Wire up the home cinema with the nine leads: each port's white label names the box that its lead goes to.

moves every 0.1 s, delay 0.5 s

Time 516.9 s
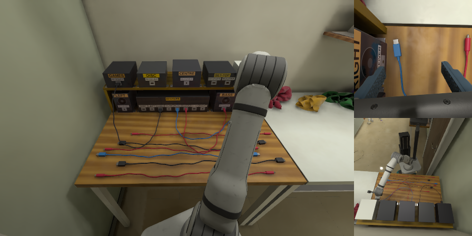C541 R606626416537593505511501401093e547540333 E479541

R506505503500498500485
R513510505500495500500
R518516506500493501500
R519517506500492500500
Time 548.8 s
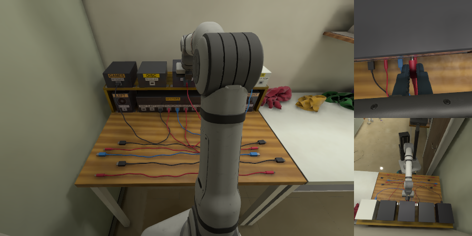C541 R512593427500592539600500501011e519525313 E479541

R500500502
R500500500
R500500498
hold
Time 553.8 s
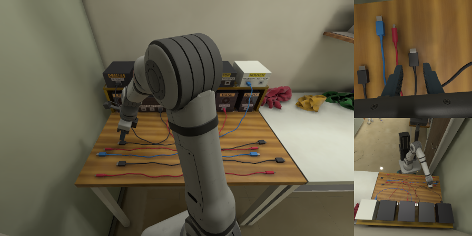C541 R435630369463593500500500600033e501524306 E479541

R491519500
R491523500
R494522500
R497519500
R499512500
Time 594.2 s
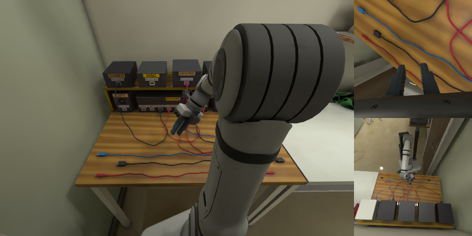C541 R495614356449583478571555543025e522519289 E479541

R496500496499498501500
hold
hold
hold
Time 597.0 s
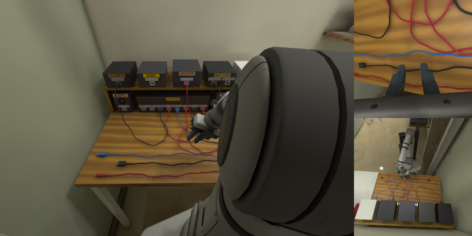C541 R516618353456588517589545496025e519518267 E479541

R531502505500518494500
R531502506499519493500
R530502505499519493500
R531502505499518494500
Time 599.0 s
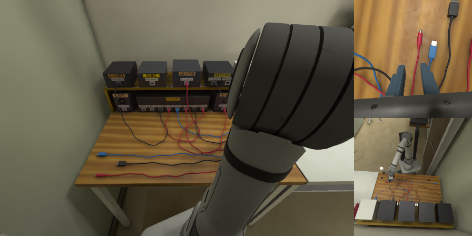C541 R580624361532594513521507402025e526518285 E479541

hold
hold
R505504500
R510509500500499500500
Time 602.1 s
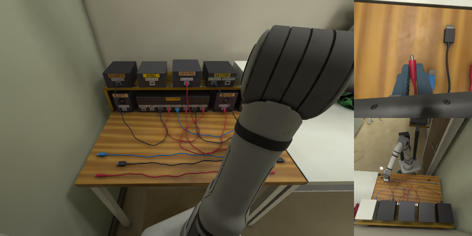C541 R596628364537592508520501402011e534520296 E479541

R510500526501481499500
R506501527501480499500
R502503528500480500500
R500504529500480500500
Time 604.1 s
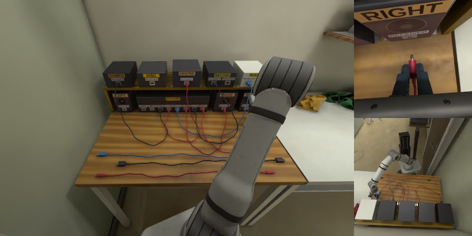C541 R607634420501593538600500499011e558540327 E479541

R500500504
R500500508
R500500509
R501499508
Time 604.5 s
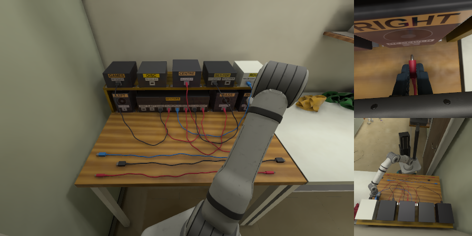C541 R607637423500593538600500501011e560544332 E479541

R500499506
R500500507
R500500507
R500500508
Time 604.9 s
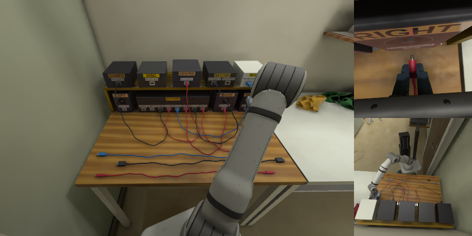C541 R607638425500593538600500501011e560545333 E479541

R500500512
R500501514
R500501514
hold
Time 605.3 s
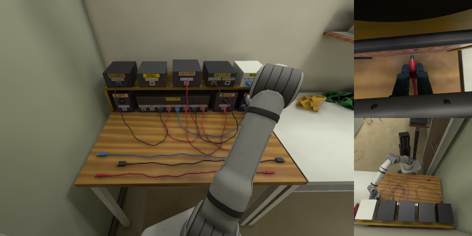C541 R607637428500593537600500501011e560546335 E479541

R500500506
R500500503
R500500500
R500500498
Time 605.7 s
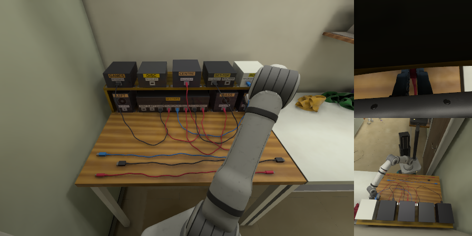C541 R607637430499593536600500501011e561548337 E479541

hold
hold
R500500500
R500500502500500500513
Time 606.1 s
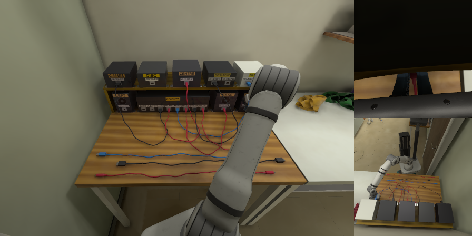C541 R607637430500593537600500501011e561548336 E479541

hold
hold
hold
R500499500
hold
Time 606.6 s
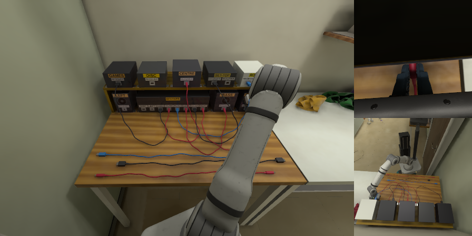C541 R607637430500593538600500501011e560547336 E479541

hold
R501493494
R503486488
R510481481500503500500
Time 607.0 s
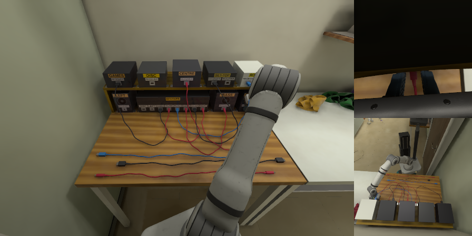C541 R607637430500592538600500501024e560548336 E479541

R519483477500506500500
R529487474500510500500
R533492473500513500504
R527493470500516500500
R516492466500518500500
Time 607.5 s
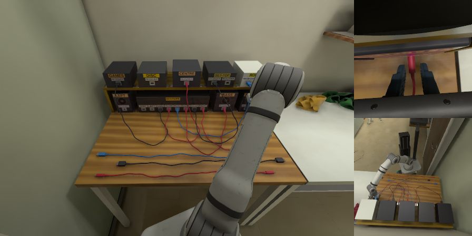C541 R608634427500592538600500500024e560546334 E479541

R505490463500518500500
R500491463499518500500
R497491462499519500500
R497491462500519500500
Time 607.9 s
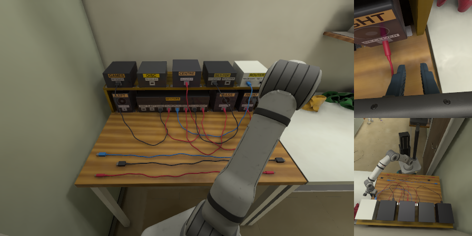C541 R620629416506592538599500484024e562541327 E479541

R495491463500519500500
R493492465499519500500
R489494467499519500500
R487495468500519500500
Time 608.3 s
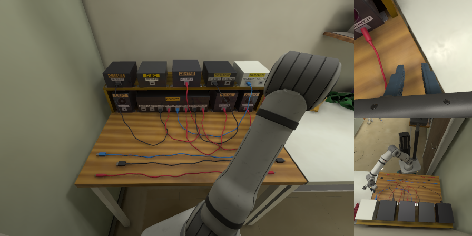C541 R622625400516592535591500458028e558534317 E479541

R483496471500519500500
R480498473499519500500
R477500476499519500500
R475500477500519500500
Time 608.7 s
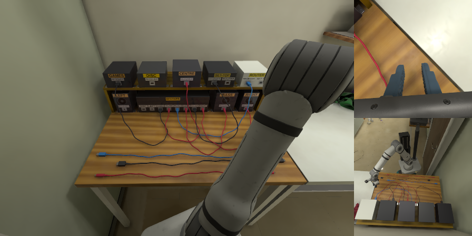C541 R619621385525592529575500434028e550527307 E479541

R473501479500519501500
R471502479500519501500
R470503480500519500500
R470504479500519500500
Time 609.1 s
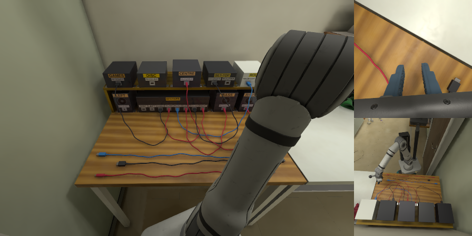C541 R612620372532592521554500416028e541522299 E479541

R469511479500519501500
R469517480500517501500
R475519484500512500500
R484516489500507500500
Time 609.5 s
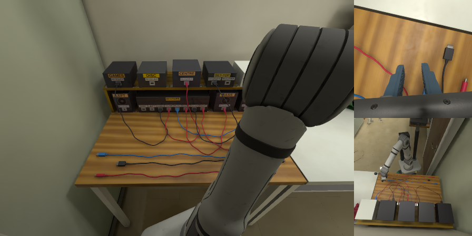C541 R600621363536592512529501404028e533520292 E479541

R493510495
R498504498499501501500
hold
hold
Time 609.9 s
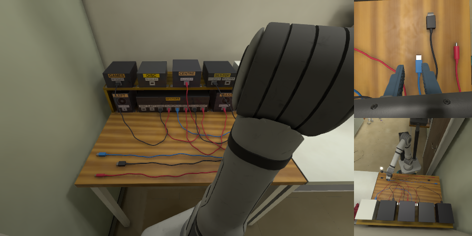C541 R587626355538592503504501400028e528519287 E479541

R504507500
R509516500
R510523501
R508523500
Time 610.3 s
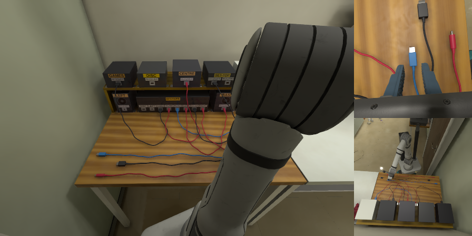C541 R584630353538593500500501400028e528519288 E479541

R504520500
R501516500501500500500
R500510500
hold
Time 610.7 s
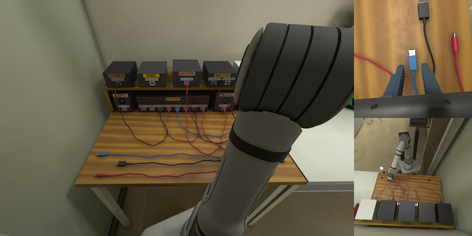C541 R586635353538593500499500400028e530519290 E479541

hold
R500499500500500500472
hold
hold
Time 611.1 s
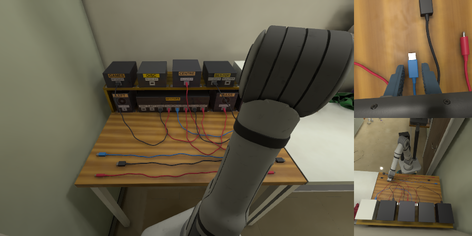C541 R588643353538593501499501400028e534521297 E479541

hold
hold
hold
R500491501500498500500
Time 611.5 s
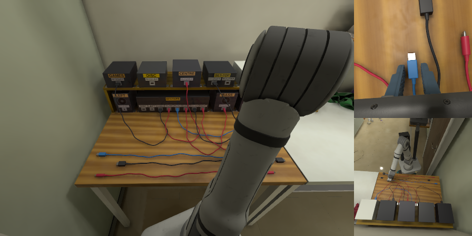C541 R588643353538593501499501400021e534521298 E479541

R499481503500495500500
R499468505500492500500
R498458507500490500500
R497452510500487500500
R495452514500484500500
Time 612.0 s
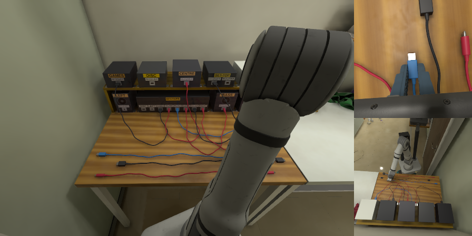C541 R588643353538593501499501400015e534521298 E479541

R495454519500483500500
R493456522500482500500
R493458523500482500500
R493460523500482499500
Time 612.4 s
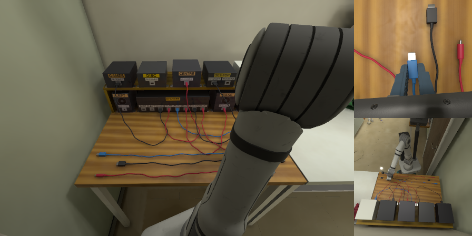C541 R588630355537593505510501401015e529519289 E479541

R492464523500481500500
R491469524500481500500
R492475525500482500500
R492480525500482500500
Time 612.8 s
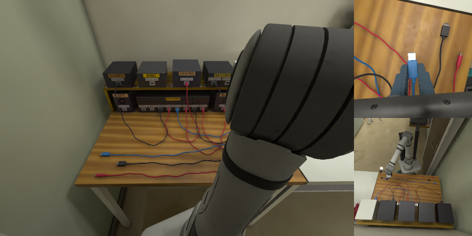C541 R585610362535593514534501406015e524518280 E479541

R491485525500481500500
R490490526500481500500
R491495527501482500500
R491498526501482500500
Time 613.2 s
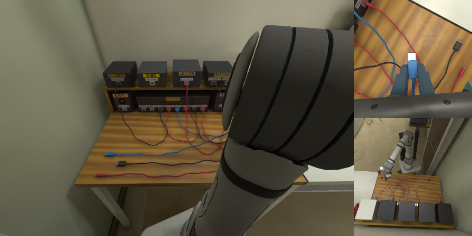C541 R581595372531592523559501419015e523518278 E479541

R490500526500482500500
R490501527500482500500
R490502527500481500500
R490502526501481500500
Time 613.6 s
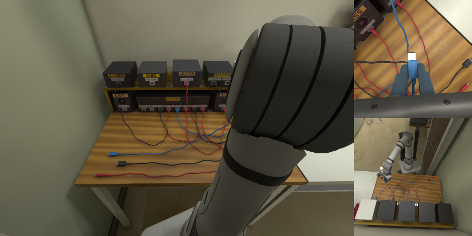C541 R577588383524593530578500438015e525518283 E479541

R490503529501482500500
R491504532500484500500
R493508536500486500500
R496511536500488500500
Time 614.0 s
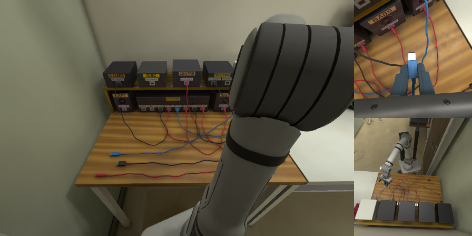C541 R573588394515592535592500461015e528519290 E479541

R498510531500491501500
R499507523501495500500
R499503511501498500500
R500501503
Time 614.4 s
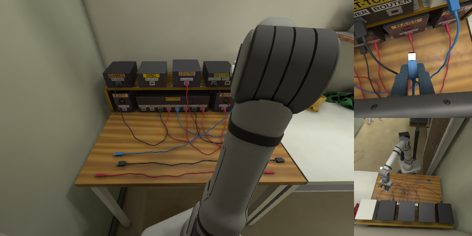C541 R569589407506592538599499486015e531521300 E479541

hold
hold
hold
hold
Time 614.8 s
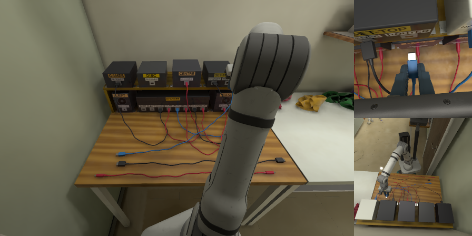C541 R568593420500592538600500500015e535525311 E479541

R500500504
R499501508
R499501511
R499500511
R500500510
R500500508
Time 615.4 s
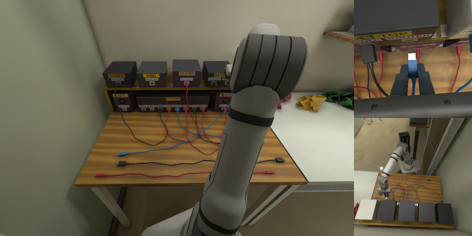C541 R568593421500592538600500501015e535526312 E479541

R500499509
R500500511
R500500513
R500500513
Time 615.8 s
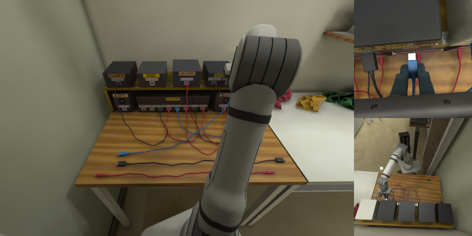C541 R568593425500592538600500500015e536527316 E479541

R500500513
hold
R500500507
R500500503
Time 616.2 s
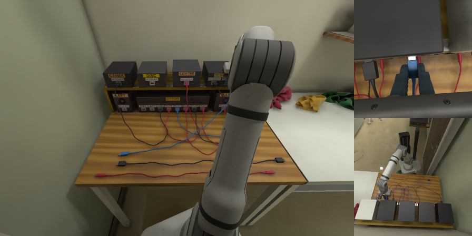C541 R567594428500593537600500501015e537529320 E479541

R500500501
R500500499
hold
hold
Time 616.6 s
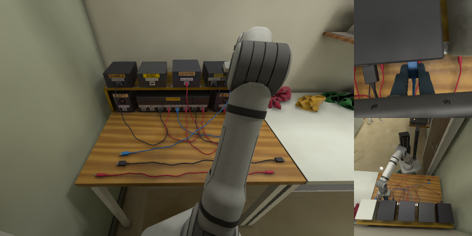C541 R567593430500593536600500501015e537530322 E479541

R500500500
R500500502500500500513
hold
hold
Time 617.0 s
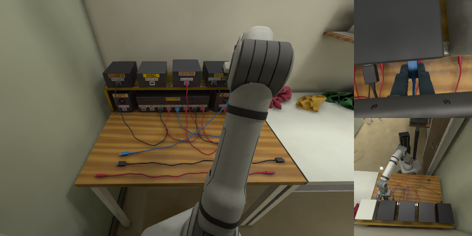C541 R567594429500592538600500501015e537529320 E479541

R500500502
hold
hold
hold
hold
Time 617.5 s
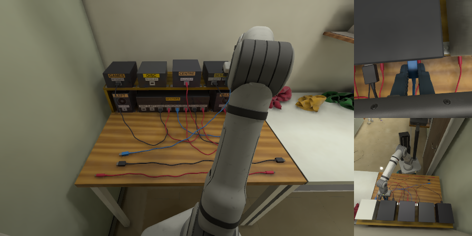C541 R567594429500592538600500501016e537529320 E479541

R501492494498500500506
R499484488496500500500
R491480482493500500500
R481483479490500500500
R469490480489500500500
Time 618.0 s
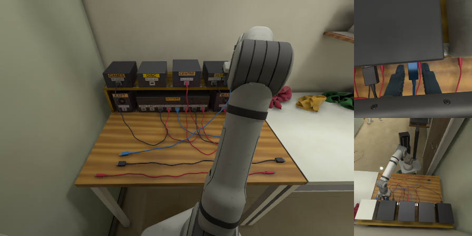C541 R567594430500592538600500501028e537529320 E479541

R463497482489500500500
R466500486490500500500
R475500490493500500500
R488501495496499500500
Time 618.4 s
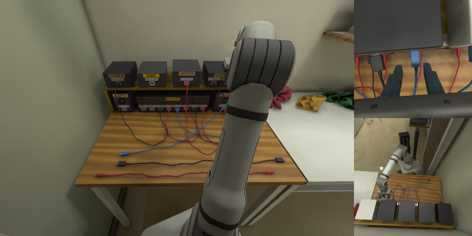C541 R565587424500595531600500500034e536528318 E479541

R496500498
R500500500
hold
R500500501
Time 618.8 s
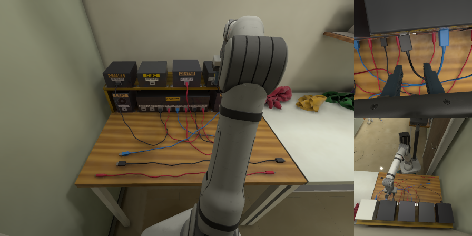C541 R551586417500599517600500500034e531527316 E479541

R500502505503500500500
R500503508506501500500
R500503511508500500500
R500504514509500500500
R500505515509500500500
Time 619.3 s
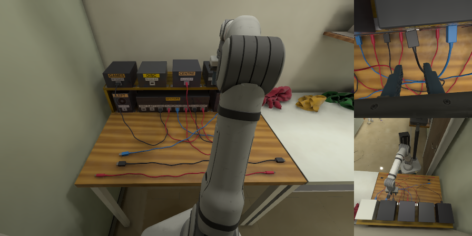C541 R549586416500599515600500501034e530527317 E479541

R500505514510500500500
R500506513509500500500
R500508512507500500500
R500511510504500500500
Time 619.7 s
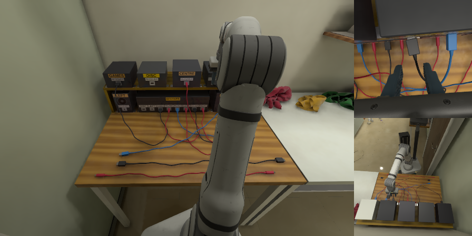C541 R549587420500597523600500501034e530526316 E479541

R500511506
R500507503
hold
hold
